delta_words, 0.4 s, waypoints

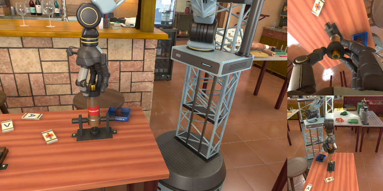R -184 348 756, 0 100 0, 37 0 93, 53, tips 0 -38 175, 30 25 176, 0 38 178, -30 25 176. Camera 570, 3 43 90, 100 -6 0

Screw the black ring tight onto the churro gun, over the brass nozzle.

R right 0 cw 1 close 15t500512497i500498500m500484497r500499500
